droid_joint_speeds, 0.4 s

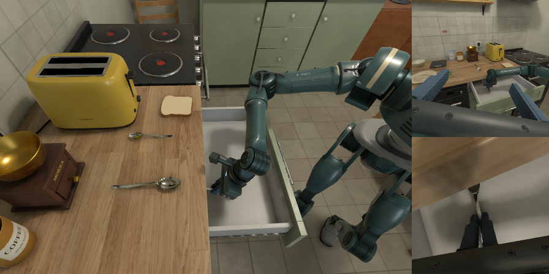R joints 65 58 -72 93 -130 87 90, 533 -409 43, 27 -37 -89, -82 -58 0, 8. L joints 57 23 -3 136 -100 83 2, 362 76 447, 44 -89 -9, -88 -40 -25, 110. Torso joints 302. Camera 791 -237 697, -48 -41 -78, -67 74 2

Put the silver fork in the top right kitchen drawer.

[-0.07, 0.10, -0.01, 0.46, -0.02, 0.09, 0.14, 1.00, 0.00, 0.00, 0.00, 0.00, 0.00, 0.00, 0.00, 0.00, 0.000]
